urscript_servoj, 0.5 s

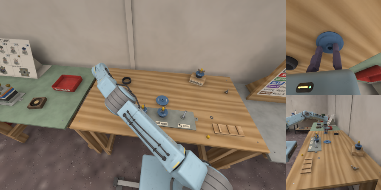R joints -57 71 -33 43 9 87 -37, 547 512 22, -1 1 -100, -71 71 1, 29. Torso joints 509. Base. Camera 17 194 653, 65 8 -76, 12 -99 0
servoj([-0.9872, 1.2432, -0.5845, 0.7460, 0.1517, 1.5145, -0.6445])
rq_move(152)
set_torso([0.509])
set_base([0.000, 0.000, 0.0000])

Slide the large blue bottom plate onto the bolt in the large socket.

servoj([-0.9872, 1.2431, -0.5841, 0.7465, 0.1520, 1.5133, -0.6442])
rq_move(255)
